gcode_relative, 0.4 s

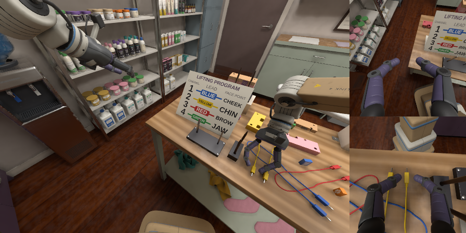R 347 -253 26, -56 31 -76, 49 87 0, 26, tips 0 -22 146, 0 21 146. L 480 238 290, 70 -17 -70, -25 -97 0, 36, tips 0 26 146, 0 -26 147. Base. Camera 113 12 459, 72 10 -69, 14 -99 0

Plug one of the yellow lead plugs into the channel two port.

T1 G91 G1 X-0.8 Y-1.4 Z-9.7 A0.0 B0.0 C0.0 S25.9
T2 G91 G1 X0.0 Y0.0 Z0.0 A0.0 B0.0 C0.0 S35.5
